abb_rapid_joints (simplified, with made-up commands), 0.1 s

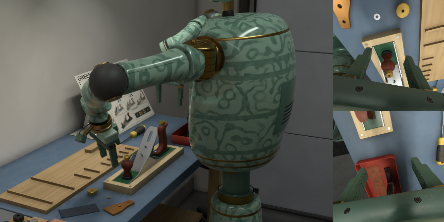R joints 102 47 -111 131 109 -88 20, 374 -177 1073, 1 1 -100, 100 0 1, 80. L joints 99 75 -124 126 100 -60 127, 362 280 1005, 2 -30 -95, 89 -43 15, 59. Torso joints 457. Base. Camera -453 1501 1616, 43 -85 -30, -89 -45 0
T_ROB_R: MoveAbsJ [102.4,47.0,-111.3,131.1,109.1,-88.4,19.7], v10, fine, tool0;
T_ROB_R: g_MoveTo 79.9;
T_ROB_L: MoveAbsJ [98.9,75.2,-123.8,126.3,100.3,-60.3,127.3], v10, fine, tool0;
T_ROB_L: g_MoveTo 59.3;
Set_torso [456.6];
Set_base [0.0,0.0,0.0];

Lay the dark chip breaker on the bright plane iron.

T_ROB_R: MoveAbsJ [102.4,47.1,-111.3,131.0,109.0,-88.4,19.6], v10, fine, tool0;
T_ROB_L: MoveAbsJ [96.7,77.1,-124.6,120.9,96.7,-65.0,119.0], v400, fine, tool0;
